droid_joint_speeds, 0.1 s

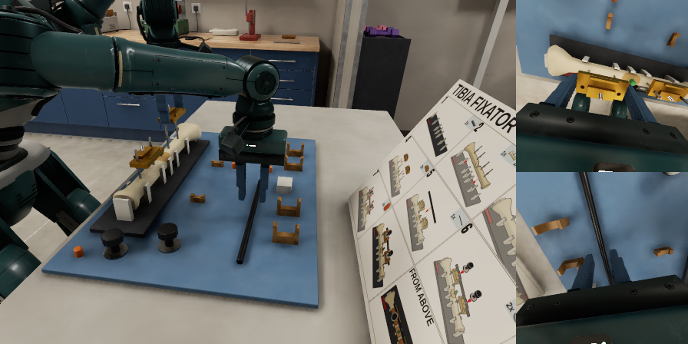R joints 97 13 -109 54 -74 80 -52, 597 -110 903, 0 0 -100, -100 -1 0, 28. L joints 138 17 -131 113 -51 58 68, 379 75 987, 1 1 -100, 1 -100 -1, 79. Torso joints 353. Base. Camera 679 -619 1225, -12 87 -47, 99 15 2

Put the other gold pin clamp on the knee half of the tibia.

[0.01, 0.02, 0.00, 0.03, 0.00, 0.00, 0.01, 0.75, -0.19, 0.00, 0.03, 0.07, -0.28, -0.08, 0.22, 0.40, -0.001, 0.000, 0.000, 0.00]
